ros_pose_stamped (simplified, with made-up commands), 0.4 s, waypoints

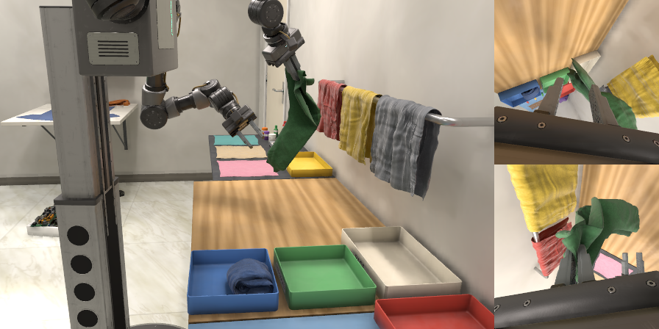R 495 62 458, 47 41 -78, -69 -39 -61, 6. L 380 201 230, 58 -58 -57, 77 15 62, 41. Base. Camera 362 -1164 537, -1 96 -28, 100 1 1
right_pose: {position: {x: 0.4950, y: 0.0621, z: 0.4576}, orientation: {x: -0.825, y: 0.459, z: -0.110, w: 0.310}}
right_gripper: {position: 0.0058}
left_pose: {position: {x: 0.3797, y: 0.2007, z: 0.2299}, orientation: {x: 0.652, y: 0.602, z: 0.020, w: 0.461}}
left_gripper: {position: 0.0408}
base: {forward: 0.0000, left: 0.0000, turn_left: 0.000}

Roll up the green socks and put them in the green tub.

right_pose: {position: {x: 0.4950, y: 0.0620, z: 0.4577}, orientation: {x: -0.825, y: 0.458, z: -0.111, w: 0.311}}
right_gripper: {position: 0.0041}
